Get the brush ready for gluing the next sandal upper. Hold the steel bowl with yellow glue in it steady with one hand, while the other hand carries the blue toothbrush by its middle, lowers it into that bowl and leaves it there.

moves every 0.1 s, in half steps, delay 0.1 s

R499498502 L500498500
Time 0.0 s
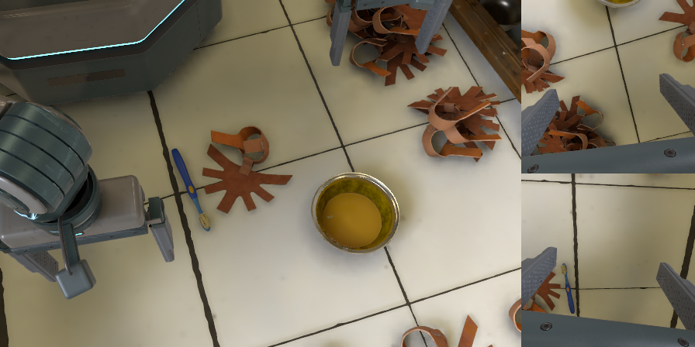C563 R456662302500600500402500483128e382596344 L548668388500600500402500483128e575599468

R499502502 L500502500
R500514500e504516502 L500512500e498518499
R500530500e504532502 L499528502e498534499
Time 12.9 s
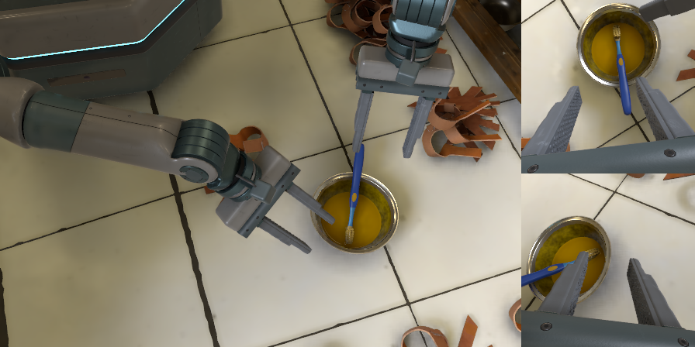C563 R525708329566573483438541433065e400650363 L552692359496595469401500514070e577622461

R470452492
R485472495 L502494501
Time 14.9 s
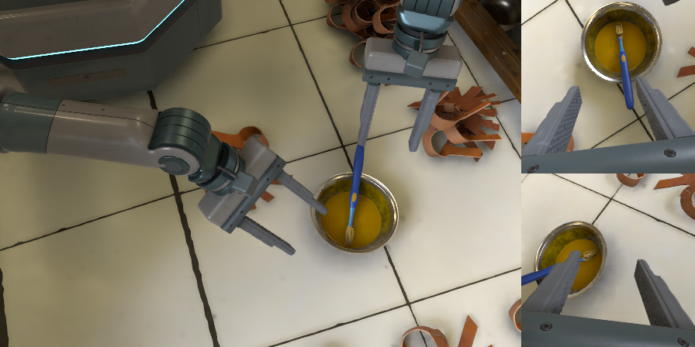C563 R520701327566573483438540433070e393648358 L553690360496595469401500514070e577619463

done
